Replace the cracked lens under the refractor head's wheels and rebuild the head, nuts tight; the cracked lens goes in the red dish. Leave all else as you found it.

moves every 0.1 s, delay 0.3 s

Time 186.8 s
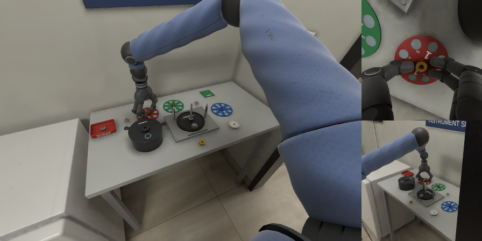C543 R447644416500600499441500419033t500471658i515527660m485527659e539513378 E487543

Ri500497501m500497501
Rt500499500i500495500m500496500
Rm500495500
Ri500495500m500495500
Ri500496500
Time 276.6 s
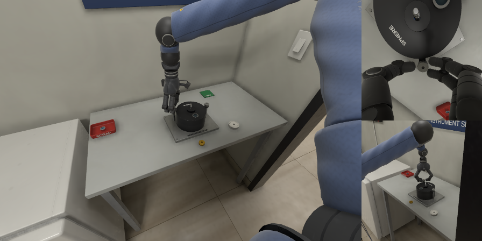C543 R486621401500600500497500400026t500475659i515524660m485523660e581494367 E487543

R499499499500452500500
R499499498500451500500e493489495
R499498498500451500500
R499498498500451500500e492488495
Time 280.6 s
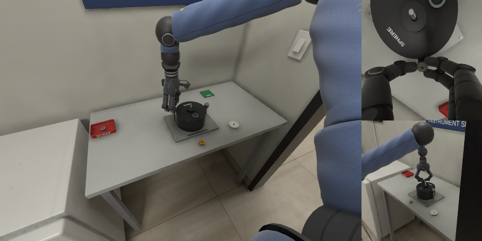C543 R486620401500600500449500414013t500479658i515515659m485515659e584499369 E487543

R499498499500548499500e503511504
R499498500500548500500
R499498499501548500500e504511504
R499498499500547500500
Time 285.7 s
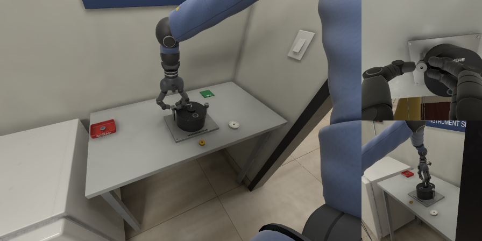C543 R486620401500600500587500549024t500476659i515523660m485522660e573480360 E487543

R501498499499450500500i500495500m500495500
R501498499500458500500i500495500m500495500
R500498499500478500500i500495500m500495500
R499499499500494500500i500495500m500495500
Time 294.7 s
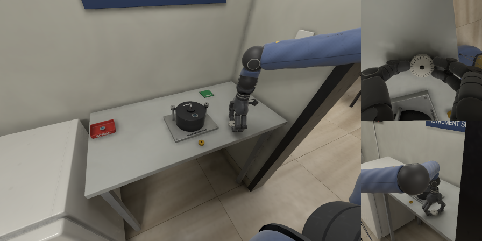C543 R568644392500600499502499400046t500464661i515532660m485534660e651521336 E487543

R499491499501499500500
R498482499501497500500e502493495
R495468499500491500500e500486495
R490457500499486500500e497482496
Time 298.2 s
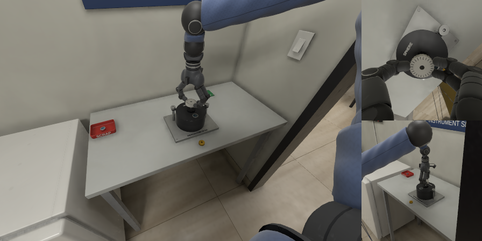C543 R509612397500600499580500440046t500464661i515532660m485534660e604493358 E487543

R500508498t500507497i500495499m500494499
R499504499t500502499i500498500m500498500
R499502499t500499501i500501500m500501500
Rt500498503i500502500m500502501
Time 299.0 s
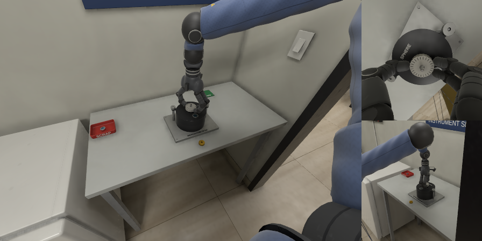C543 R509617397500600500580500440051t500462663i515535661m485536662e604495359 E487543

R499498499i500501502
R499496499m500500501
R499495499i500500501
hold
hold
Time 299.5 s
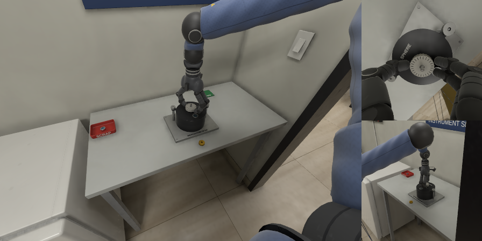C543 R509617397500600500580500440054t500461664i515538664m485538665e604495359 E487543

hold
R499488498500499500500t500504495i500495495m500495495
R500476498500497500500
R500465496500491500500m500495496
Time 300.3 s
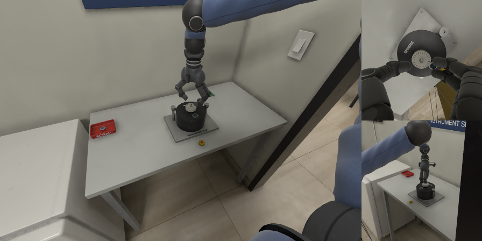C543 R509603396499600500587501451045t500465659i515532660m485532660e606487354 E487543

R513525463499481500500e519512497
R512532465499481500500t500504500e514513500
R511534465499481500500t500502499i500498499m500498499
R510536467499481500500t500502500i500500499m500500499
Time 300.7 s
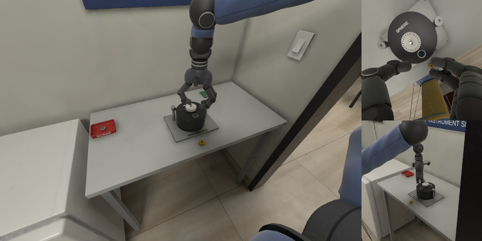C543 R515607381500600501598500478038t500467659i515528660m485528660e613488350 E487543

R509538470500481500500i500501500
R508539475500482500500i500501500m500501500e505521509
R506539481500483500500
R503532489499488500500e504529513
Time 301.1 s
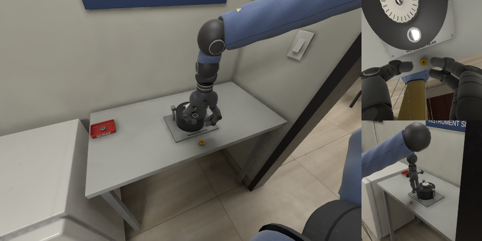C543 R519623367500600500600500507035t500470659i515528660m485528660e617495352 E487543

R500522495499493500500e507533512
R499512498500497500500e507523507
R500504499
R499499499
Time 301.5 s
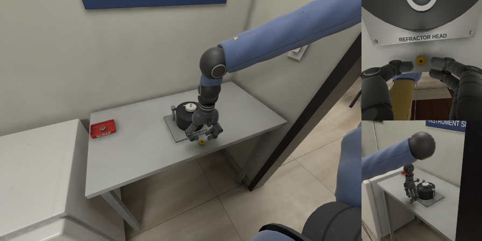C543 R521638362500600499597500526036t500470659i515528660m485528660e618506358 E487543

hold
hold
hold
R499505499
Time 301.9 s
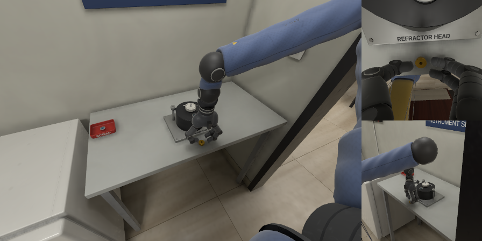C543 R521639362500600500596500527036t500470659i515528660m485528660e618508358 E487543

R499510498t500503499i500498500m500499500
R499512498t500502500
R499510498t500503499m500498500
R499505499t500506498i500496499m500495499
Rt500501500i500499500m500499500
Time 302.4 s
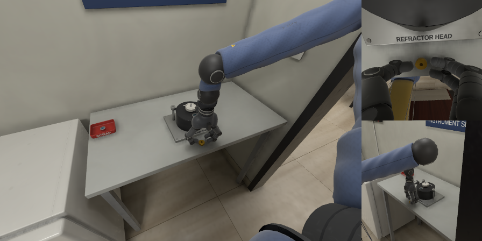C543 R521643362500600500596500527033t500472658i515527660m485528660e617510360 E487543

Rt500498501i500501501
Rt500501501i500497501m500497501
Rt500503501i500496501m500496501
Rt500505500i500495500
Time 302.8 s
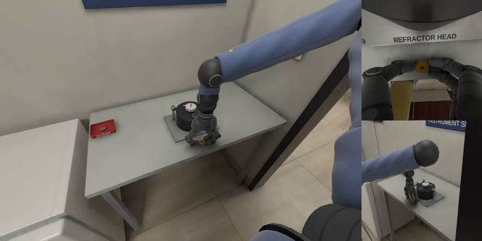C543 R521644362500600500596500527029t500474658i515525660m485525659e617511361 E487543

Rt500504500i500495500m500495500
Rt500499500i500494500m500499500
hold
Rt500502498i500498498m500497498
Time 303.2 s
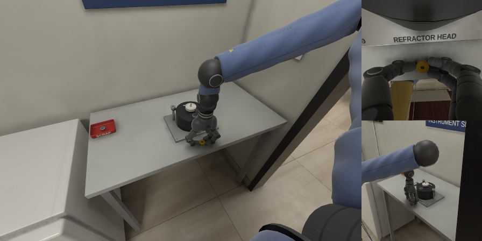C543 R521644362500600500596500526022t500477659i515521660m485522660e617511361 E487543

Rt500506497i500498498m500495498
Ri500499498m500496498
Ri500498499
Ri500497498m500496498
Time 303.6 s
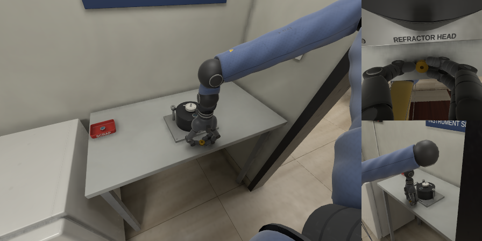C543 R521644362500600500596500526020t500476658i515518660m485520660e617511361 E487543

Rt500506498i500495498m500495498
hold
hold
R499493499500499500500
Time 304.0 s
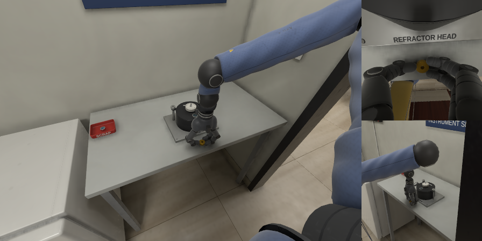C543 R521645362500600500596500526020t500477658i515519660m485520660e617511361 E487543

R499485499500497500500
R499473499500491500500e507485490
R498463500500486500500e508478486
R497456504500482500500i500495498m500493498e507476484
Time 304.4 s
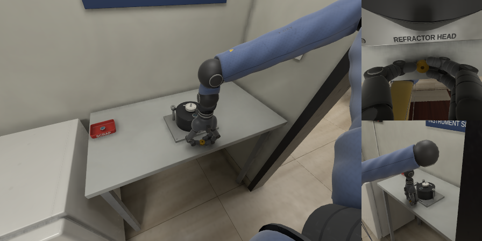C543 R521643362500600500596500528019t500478658i515519660m485521660e617510359 E487543

R496453509500480500500t500506497i500494497m500493497e506476483
R493454517500480500500t500507497i500493497m500492497
R490457524500479500500
R488464530499479499500i500494497
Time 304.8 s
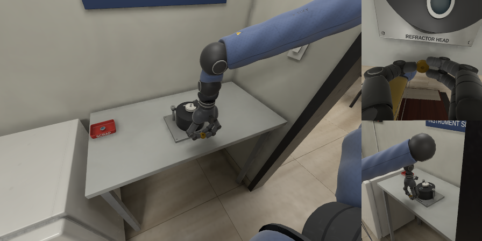C543 R520624364500600500585500552019t500478658i515518660m485520660e620499353 E487543

R487469535500480499500e484484500
R485475539500480500500e481485502
R485479541500479500500
R485489541501479500500
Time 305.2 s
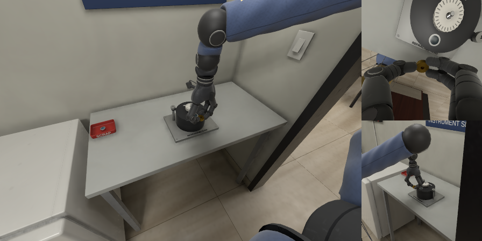C543 R516610375500600499568501573018t500478658i515517660m485520660e615491351 E487543

R486499537501481500500
R491510523501486500500
R496516507501492500500
R500511499e498505504
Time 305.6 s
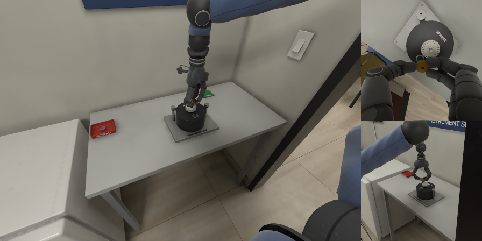C543 R510604395500600499539501592018t500478658i515517660m485520660e606488354 E487543

R500502498501499500500t500506498i500496498m500493497
Rt500507497m500493496
Rt500505498i500497498m500494497
hold
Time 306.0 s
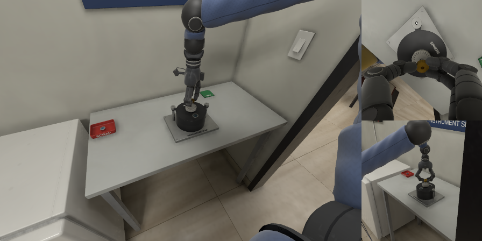C543 R509609397500600499532501595018t500478658i515517660m485520660e604489356 E487543

hold
R499500499
R499502498
R498504498
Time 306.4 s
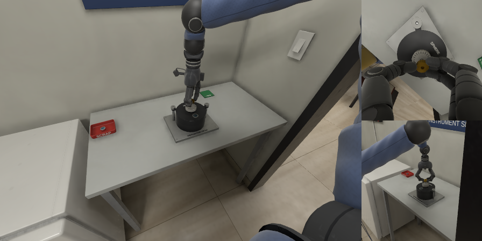C543 R509609397500600500532500595018t500478658i515518660m485520660e604489356 E487543

R498504498
R498504498
R499504498
R499505498i500496499m500493497
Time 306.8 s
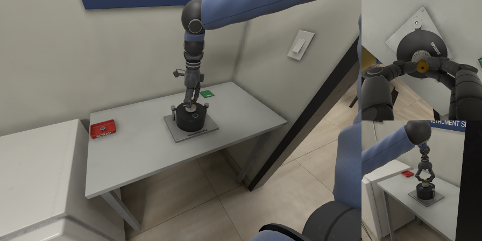C543 R508611397500600500532500595018t500478658i515518659m485520660e603490357 E487543

R498505499i500497499m500494497
R498504499
R499502498i500496498m500493497
Rt500506497
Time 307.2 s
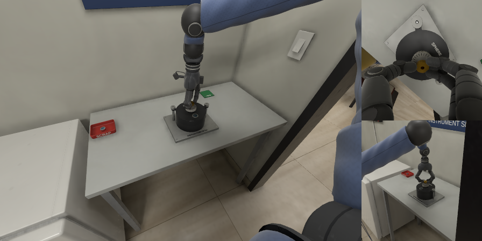C543 R508613397500600500532500595018t500478658i515518660m485520660e603492358 E487543

Rt500507497i500495498m500491497
hold
R499501499500501500500
R499501499500516500500
R500500499500535500500
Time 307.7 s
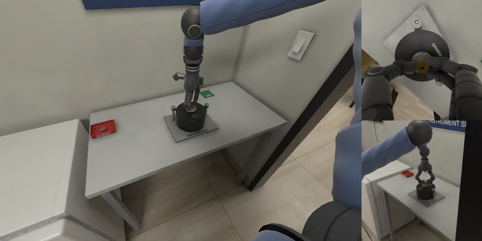C543 R508613397500600500532500595019t500478658i515517660m485521659e603492358 E487543

R501501500500545500500e506511503
R500501499500548500500
R500500499501549500500
R500501499501548501500e507511503
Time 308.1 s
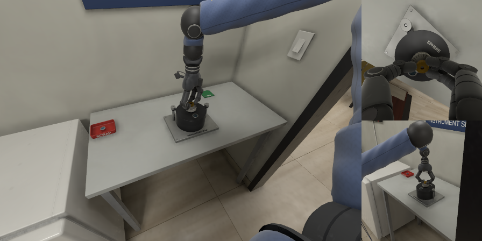C543 R508613397500600500568500573019t500477658i515517659m485520659e604494359 E487543

R500501499500548501500
R500501499500548500500
R499501499500548500500e503511504
R499501499501548500500
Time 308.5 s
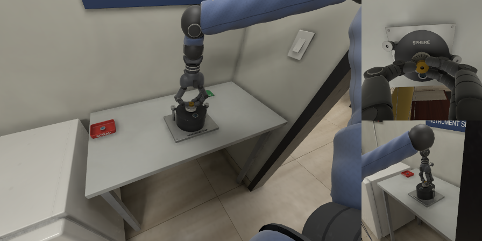C543 R509613398500600500600500510019t500477658i515517660m485520659e606498360 E487543

R499501499501548500500
R499501499501548500500e504510503
R499501499501548500500
R499501499501548500500
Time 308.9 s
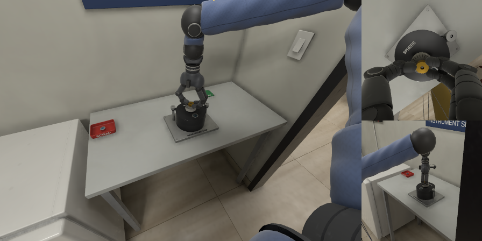C543 R509613398500600500575500434019t500478658i515517660m485521659e607502362 E487543

R499501499500548500500e503509503
R499501499500548499500
R498500498501548499500
R498500499501548500500e501510503
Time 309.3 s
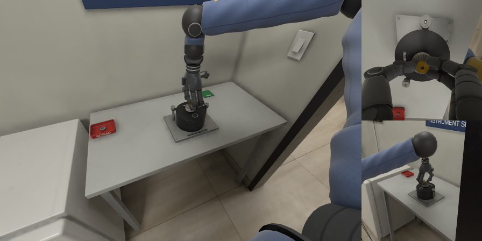C543 R509614398499600500522500403018t500478658i515517660m485520659e608505362 E487543

R498500499500548500500e501504501
R498500499500547499500e497492498
R498500499501547499500e497493498
R498500499501547499500
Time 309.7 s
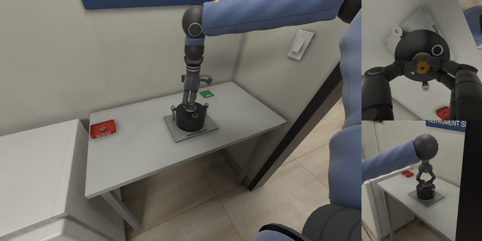C543 R509614398499600500453500412018t500478658i515518660m485520659e608507363 E487543

R499500500500547500500e502508503
R499500500500547500500t500508497i500495498m500494498
R498500500500547500500e502508503
R499500500500546500500e498495498
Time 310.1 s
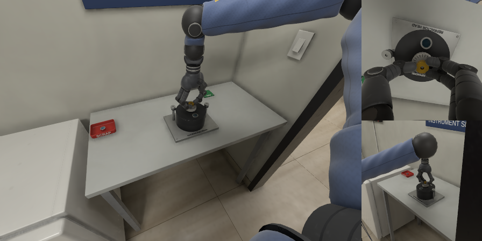C543 R509614397500600500407500463018t500478658i515517659m485519659e608506363 E487543

R499500500500546500500e497491497
R499500500500546499500
R499500500500547500500e501508503
R499500500500548500500t500507497
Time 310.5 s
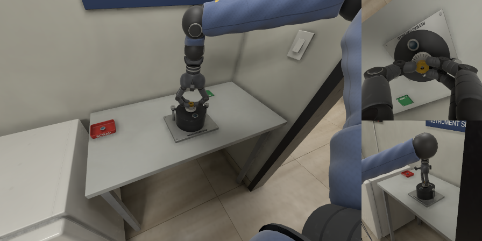C543 R509614397500600500405500532018t500478658i515517659m485519659e608504362 E487543

R499501500500548500500t500503498i500498499m500497499e502510503
R500501500500548500500t500499500i500501500m500500501
R500500500500541499500t500499500i500502500m500502500e502507502
R500500499500522499500t500498500i500503500m500503500
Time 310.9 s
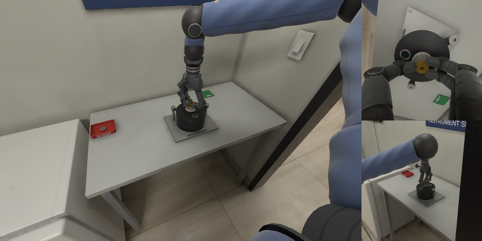C543 R509614397500600500449500586018t500477658i515517659m485519659e609507363 E487543

Rt500497500i500504500m500504500
Rt500495500i500508500m500505500
hold
Rt500499500m500503500
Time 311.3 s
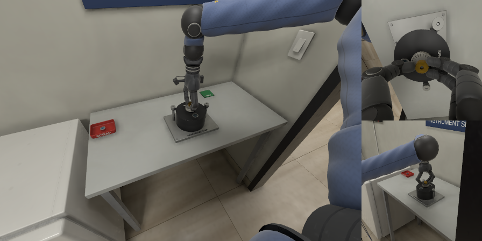C543 R509614397500600500484500599024t500474658i515520659m485522659e608508364 E487543

R499499499500499500500i500502501
R500499499500484500500
R500499499500465500500e501496498
R500498499500455500500
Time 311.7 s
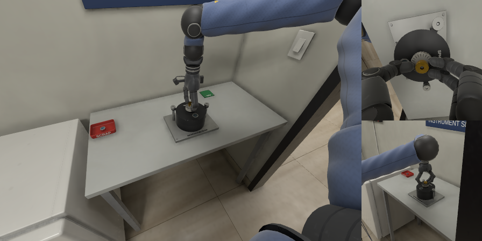C543 R509614397500600500480500598032t500472658i515527660m485526660e608508364 E487543

R499498499500453500500
R499499499500453500500e500495498
R500499500500453500500
R500498499500453500500
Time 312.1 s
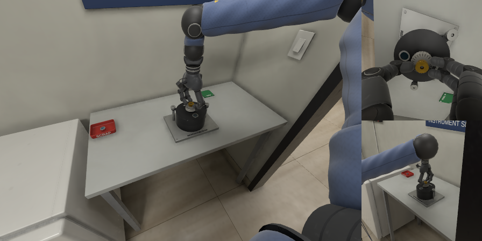C543 R509614397500600500423500564032t500472658i515527660m485526660e608506363 E487543

R500499499499453500500e499495498
R499498500499453500500
R498498500500453500500e498494498
R499499499500453500500
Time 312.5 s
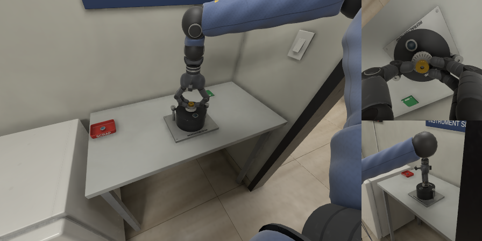C543 R509614397500600500400500498032t500472658i515527660m485526660e608503362 E487543

R500498499500453500500e499494498
R499498499500453500500
R499498499500453500500e498494498
R499499499500453500500
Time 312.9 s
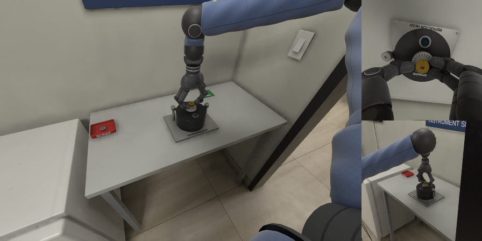C543 R509614398500600500426500432032t500472658i515527660m485526660e606500361 E487543

R499498499500453500500e497493497
R499499499500453500500
R498498499500453500500e497493498
R499498499500453500500
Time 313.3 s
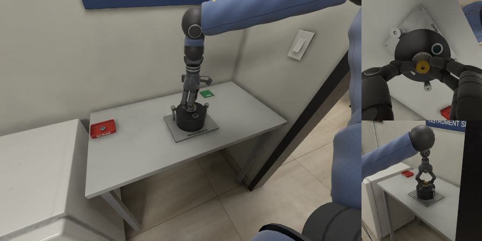C543 R509614398500600500489500401032t500472658i515527660m485526660e605496359 E487543

R499498498500453500500e497493497
R499499498499452500500
R499498499500453500500e496493497
R499498499500453500500
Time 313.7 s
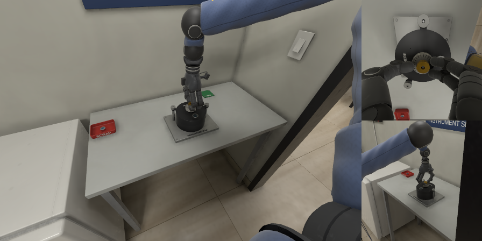C543 R509614398500600500550500413032t500472658i515527660m485526660e603492358 E487543

R499499498500453500500e496492497
R499499498500453500500
R500498498500453500500
R499498498499453500500e497492497
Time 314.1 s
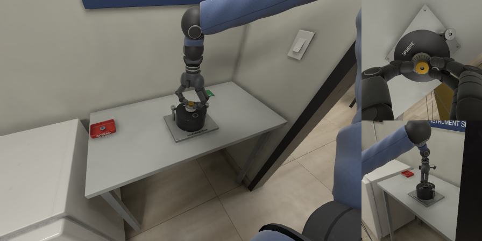C543 R508614398500600500595500468032t500472658i515527660m485526660e601488356 E487543

R499499499499453500500t500506501i500495500m500496501
R499498499500453500500e495491496
R500498498500453500500t500505500i500495499m500495500
R500498498500453500500t500498500i500495500m500495500e496492496
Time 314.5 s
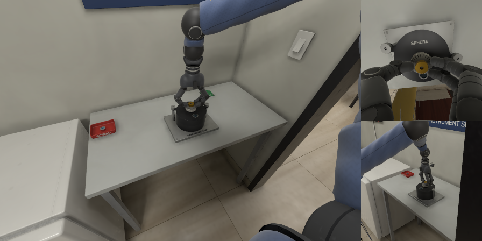C543 R508614397500600500592500538031t500473658i515526660m485526660e599484355 E487543

R501499499500453500500t500498499i500495500m500495500
R501499499500465500500i500495500m500495500
R500499499500484500500i500495500m500498500
Ri500498500m500501500
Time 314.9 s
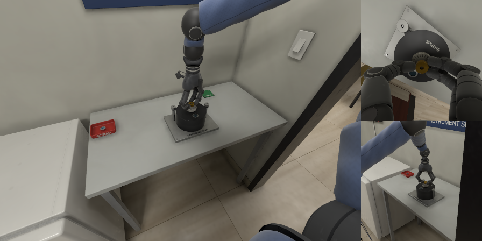C543 R509614397500600500545500590024t500474659i515520660m485520660e597480353 E487543

Rt500505499i500498499m500498499
Rt500508497i500496498m500495498
Ri500496497
R499498498500505500500m500496498
R499498499500522500500m500496498e508513506
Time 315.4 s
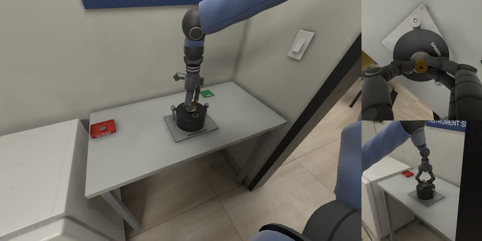C543 R509614397500600500531500595020t500475659i515517660m485518660e596479352 E487543

R499498499500539500500
R498498499500546500500t500507497i500495498m500495498
R498498499501547500500i500494497m500494497e506511506
R498498500501547500500t500508496
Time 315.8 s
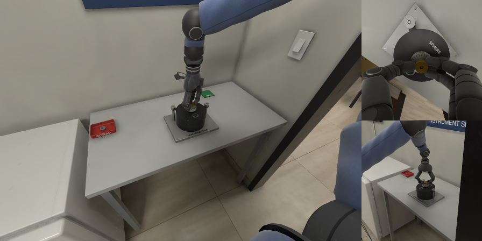C543 R509614397500600500566500575019t500475658i515517660m485517660e599483354 E487543

R498498500500548500500e505511505
R499499500500548500500t500509496i500492497m500492497
R498498500501547500500
R499498500501547500500e504510504
